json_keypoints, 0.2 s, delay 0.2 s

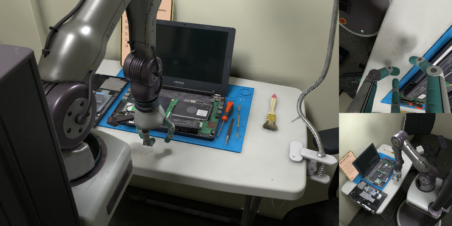R 328 -58 35, 8 -2 -100, 100 1 8, 37, tips 0 2 114, 32 18 124, -32 19 123. Camera -319 -308 681, 75 23 -62, 29 -96 -2
{"arm": {"points": [317.9, -55.5, 154.8, 299.0, -58.0, 32.9, 356.2, -57.5, 37.5], "thumb": [0.0, 2.0, 114.2], "index": [31.9, 18.4, 123.7], "middle": [-32.3, 18.7, 123.1]}}

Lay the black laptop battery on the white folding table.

{"arm": {"points": [317.1, -56.1, 142.2, 298.2, -58.8, 20.4, 355.0, -58.4, 24.9], "thumb": [0.0, 2.1, 114.2], "index": [31.8, 17.9, 123.7], "middle": [-31.9, 18.7, 123.1]}}
